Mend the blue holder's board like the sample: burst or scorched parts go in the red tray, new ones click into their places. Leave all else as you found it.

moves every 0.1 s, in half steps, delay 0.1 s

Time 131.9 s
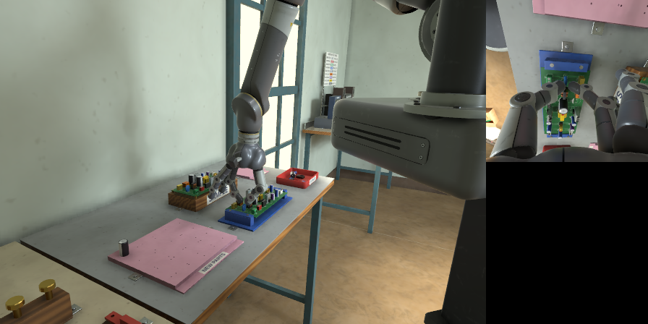C516 R505592474495600504412494546005t500484674i530597675m500513677r470597675e540435442

Ri500519488m500503501r500516490
Rt500498501i500514490r500514490
Ri500506495r500513490
R500496500t500495500i500505496m500504500
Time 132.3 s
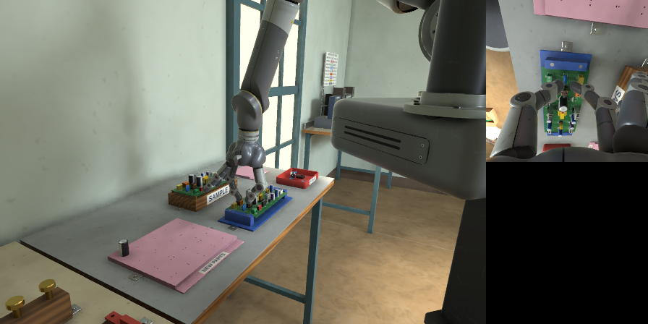C516 R504591474495600504412494546010t500482676i530618663m500516678r470618663e541434441

R500476500t500492500i500505496m500508500r500504496
R499454497i500505496
R485440485500504500500t500495500i500504496r500502498
R465440472500508500500r500505496
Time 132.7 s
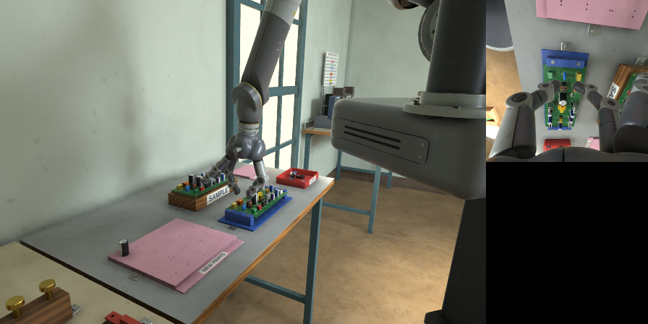C516 R504584474495600504412494547024t500475676i530623659m500523678r470621660e542430439

R433464451498516499500r500505496
R411492433498524499500r500502498
R403506423498530499500
R401508422500534500500r500500499
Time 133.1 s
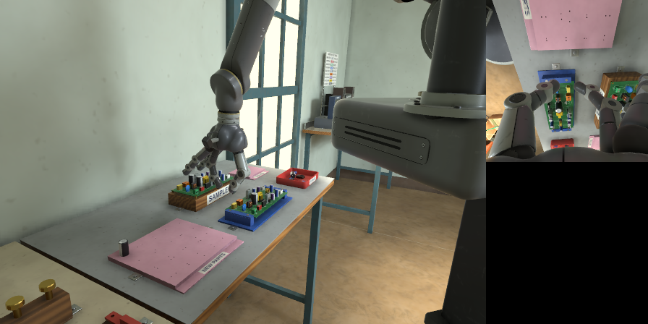C516 R488578462495600504420494559026t500474676i530625657m500524678r470624658e535425429

R403508423500538500500r500503497
R403508423500538500500
R403508423500538500500
R403508423500538500500
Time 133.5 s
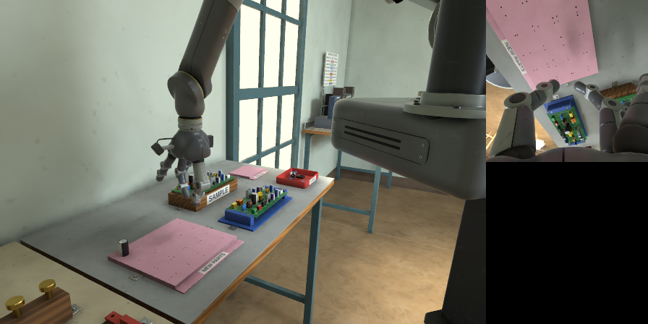C516 R466580445497600505441495580026t500474676i530625657m500524678r470622659e519429414

R403508423499536502500
R402508425499534502500
R406512430500528500500
R415520434502522501500
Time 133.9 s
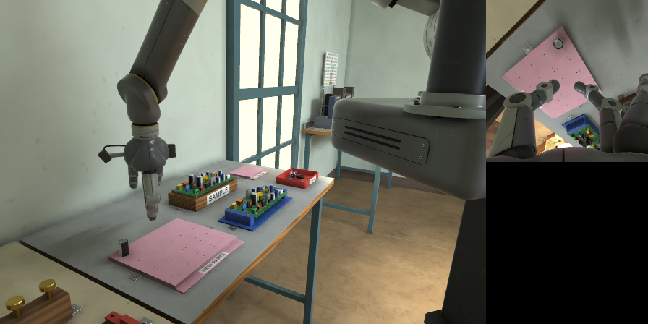C516 R444582428499600504465495594026t500474676i530625657m500524678r470623659e506437399

R439536452501514503500
R467548473499508502500
R487546491
R498536499501500503500
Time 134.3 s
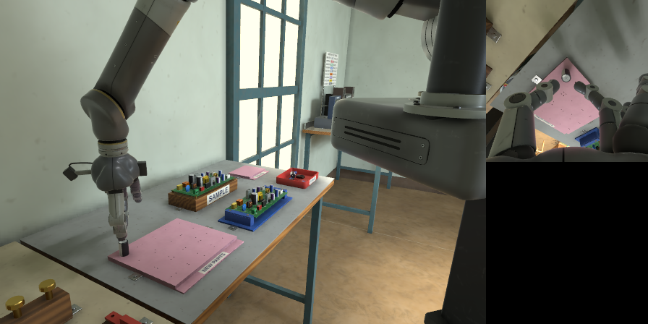C516 R433590419500600505475495597026t500474676i530625657m500524678r470623659e498449391

R500520500
hold
hold
hold
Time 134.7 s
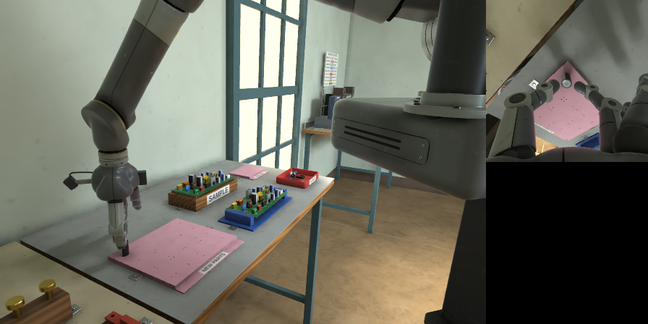C516 R433594419499600505475495597026t500474676i530625657m500524678r470623659e497453391

R502506501
R502514501
R502518501
R500514500
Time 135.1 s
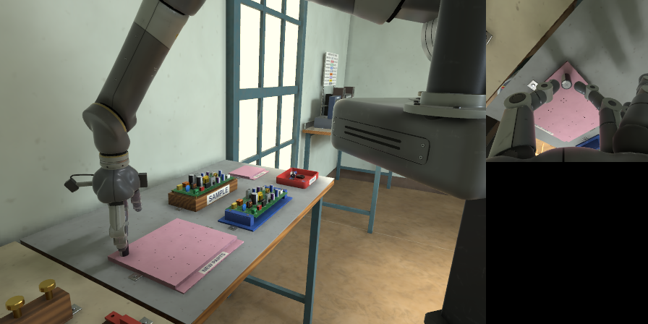C516 R433596419499600505474495597026t500474676i530625657m500524678r470623659e496454391

R500508500
hold
R502500501
hold
Rt500504500m500496500r500502498
Rt500505500m500495500
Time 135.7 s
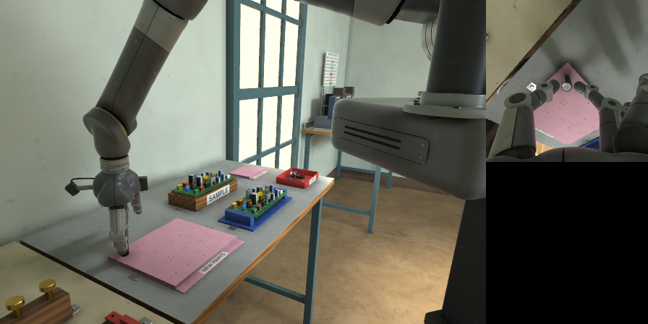C516 R433597419499600505475495597026t500474676i530625657m500524678r470623659e496455391

Rt500505500m500495500
Rt500505500m500495500
Rt500504499i500499501m500494498
Rt500512495i500495505m500480492r500499500
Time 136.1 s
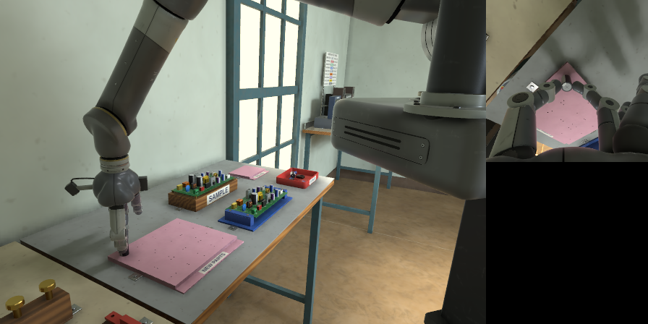C516 R433597419499600505475495597018t500478676i530625657m500520679r470622660e496455391

Rt500520491i500493506m500468484r500496503
Rt500523489i500493506m500464481r500493505
Rt500524489i500492506m500464481r500494504
Ri500492506r500497502
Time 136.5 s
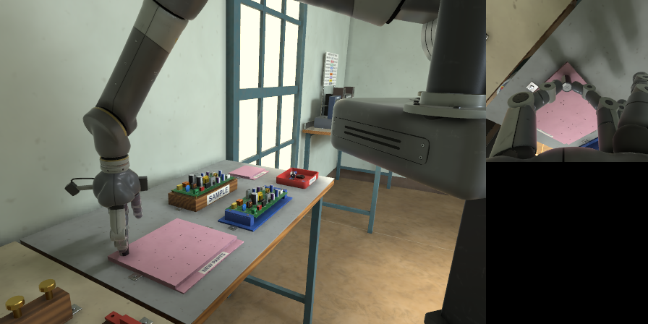C516 R433597419499600505475495597015t500480675i530619662m500518678r470613666e496455391

Rt500523490i500492506r500499500
Ri500492505
Ri500492505r500502498
hold
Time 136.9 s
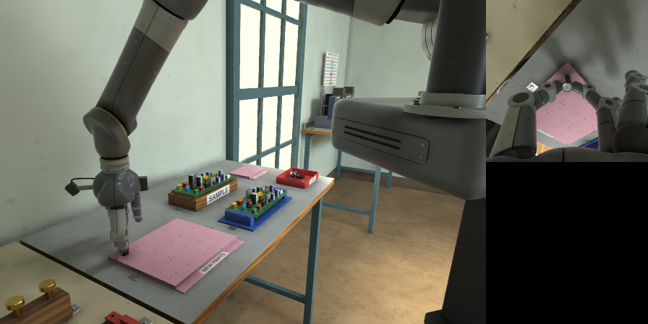C516 R433597419499600505475495597014t500480675i530610669m500518678r470604673e496455391

Ri500493504r500505497
hold
hold
R500494500i500497501
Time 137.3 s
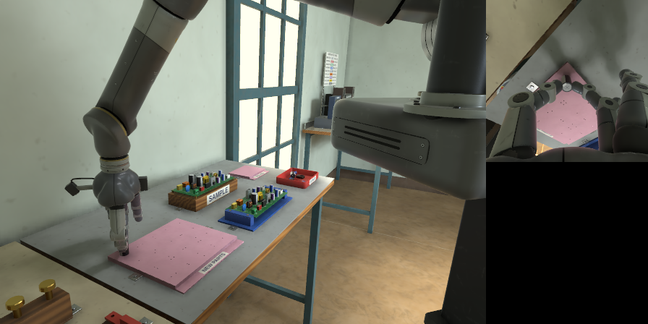C516 R433597419499600505475495597014t500480675i530601674m500518678r470606671e496455391

R500484500
R502466501i500497501
R505450503500498500500i500496501
R517440518500492500500
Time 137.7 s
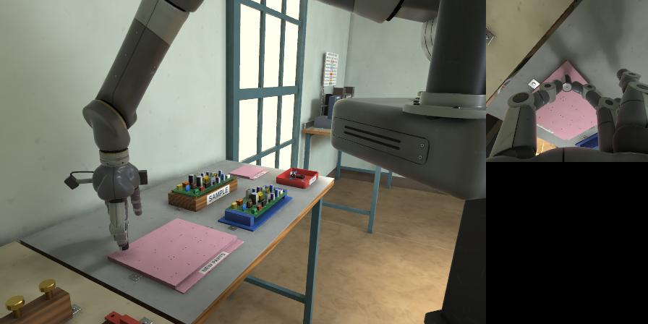C516 R433594419499600505475495597014t500480675i530598675m500518678r470608671e497452391

R537444538500484500500
R558462560500474500500
R575482576498464499500
R581492582498454499500
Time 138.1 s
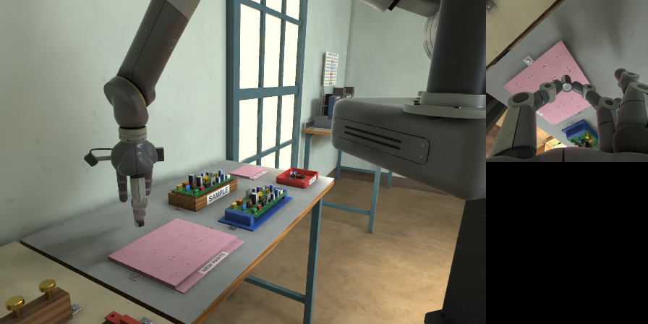C516 R443582429497600505459494591014t500480675i530594676m500518678r470608670e503441396

R582494584501448498500
R583494583501444498500
R583494583500442500500
R582494584500440500500
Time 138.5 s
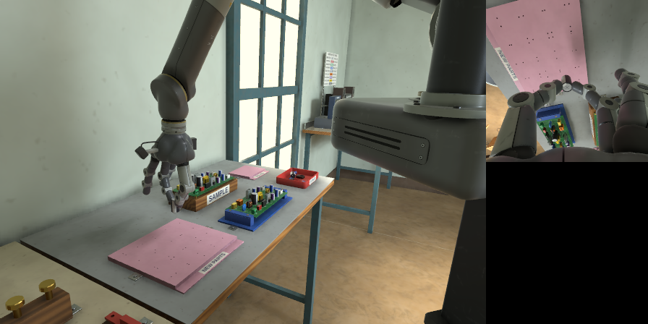C516 R461581448496600504426494567014t500480675i530594676m500518678r470608670e515434414

R582494584500440500500
R582494584500440500500
R583494583500440500500
R582494584500442500500
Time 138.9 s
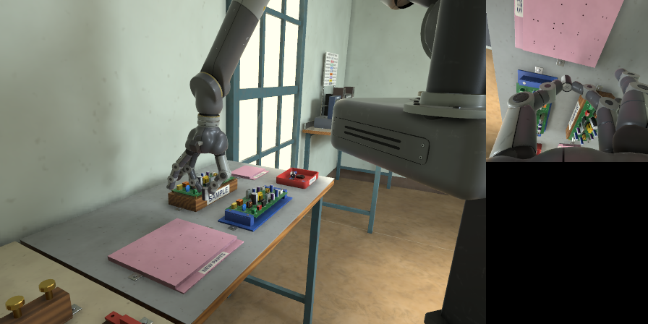C516 R479580466494600502404493526014t500480675i530594676m500518678r470608670e531431431

R582494584500448500500
R581496582500454500500
R577502577500460500500
R560518561500470500500
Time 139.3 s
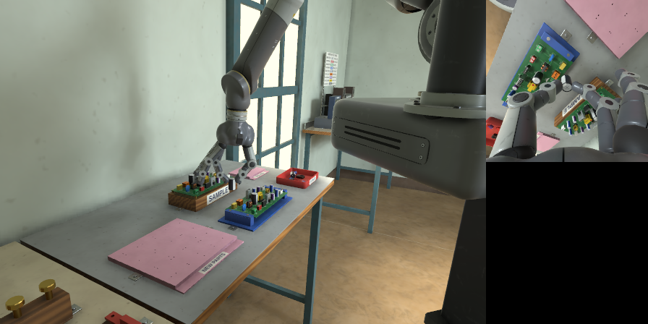C516 R495579482493600500401493491014t500480675i530594676m500518678r470608670e549432445

R543534543500482500500
R522540523500492500500
R507538508
R502534501
